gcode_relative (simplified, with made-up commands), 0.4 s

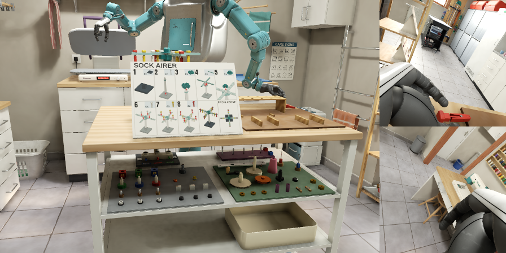R 377 -421 1235, 5 0 -100, 100 0 5, 27, tips 15 18 124, 15 76 125, 6 44 75. L -68 583 941, 52 76 -40, 83 -55 2, 17, tips 15 -24 124, 15 -70 126, 6 -43 74. Base. Camera 1550 1126 1208, -78 -57 -27, -59 80 2

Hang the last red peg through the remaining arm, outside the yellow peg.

T1 G91 G1 X0.0 Y0.0 Z0.0 A0.0 B0.0 C0.0 S26.9
T2 G91 G1 X-17.1 Y19.4 Z-13.3 A2.0 B-0.1 C-4.9 S17.4
